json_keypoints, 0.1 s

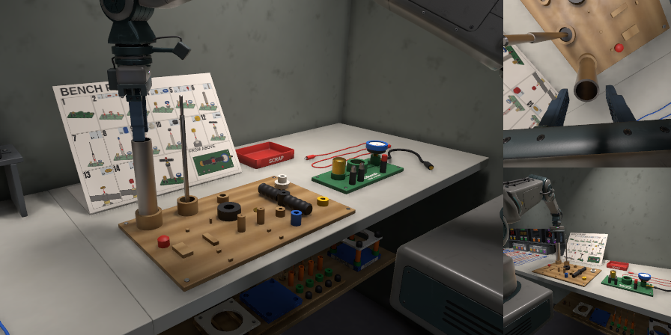R 643 347 200, 1 0 -100, -90 45 -1, 51. Base. Camera -61 591 386, 77 -54 -34, -58 -81 0
{"arm": {"points": [642.0, 346.6, 319.7, 674.5, 330.8, 199.9, 611.2, 362.3, 199.4]}, "base": [0.0, 0.0, 0.000]}

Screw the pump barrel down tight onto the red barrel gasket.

{"arm": {"points": [642.0, 346.7, 314.8, 674.5, 331.0, 195.0, 611.2, 362.5, 194.6]}}
